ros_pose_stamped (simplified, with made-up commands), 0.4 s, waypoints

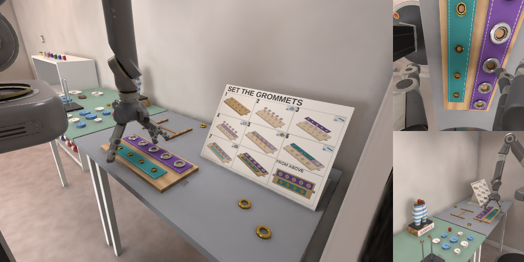R 365 93 68, 0 0 -100, 99 14 0, 152, tips 0 -92 176, 30 120 161, 0 90 178, -30 123 158. Camera 108 -553 435, 59 70 -41, 77 -64 1
pose: {position: {x: 0.3646, y: 0.0934, z: 0.0682}, orientation: {x: -0.657, y: -0.754, z: 0.001, w: 0.001}}
gripper: {position: 0.1523}
thumb: {thumb_x: 0.0000, thumb_y: -0.0923, thumb_z: 0.1762}
index: {index_x: 0.0303, index_y: 0.1198, index_z: 0.1614}
middle: {middle_x: 0.0000, middle_y: 0.0898, middle_z: 0.1783}
ring: {ring_x: -0.0303, ring_y: 0.1231, ring_z: 0.1582}

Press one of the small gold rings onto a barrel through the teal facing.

pose: {position: {x: 0.3674, y: 0.0790, z: 0.0680}, orientation: {x: -0.646, y: -0.764, z: 0.001, w: 0.001}}
gripper: {position: 0.1252}
thumb: {thumb_x: 0.0000, thumb_y: -0.0757, thumb_z: 0.1758}
index: {index_x: 0.0303, index_y: 0.1243, index_z: 0.1573}
middle: {middle_x: 0.0000, middle_y: 0.0699, middle_z: 0.1777}
ring: {ring_x: -0.0303, ring_y: 0.1244, ring_z: 0.1572}
